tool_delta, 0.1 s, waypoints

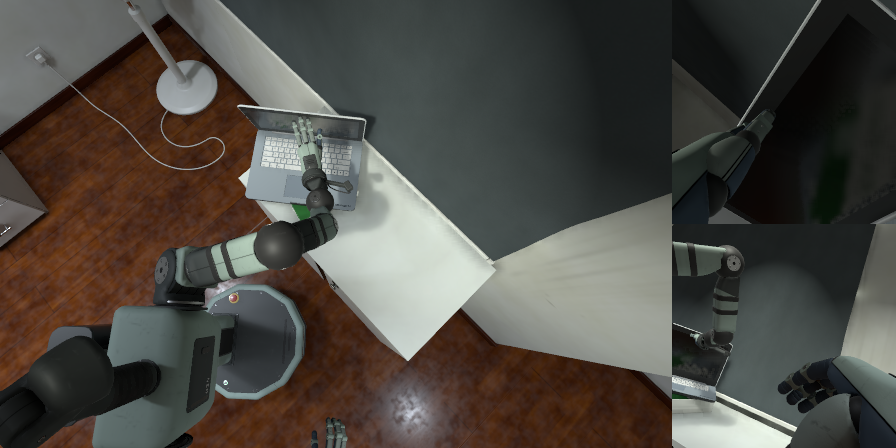R -46 946 -263, -15 56 82, 52 -65 55, 61, tips 13 3 104, 18 76 105, 3 76 105, -10 77 102. L -85 955 454, -14 78 61, 21 62 -75, 25, tips 47 -87 63, 23 -120 82, 4 -129 84, -15 -122 81. Camera 1163, -1 97 24, 100 1 0

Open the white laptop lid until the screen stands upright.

R500501500501500499501t500500500i500501500m500500500r500499500 L516464522500500500502t500500500i500500500m501497496r500499499
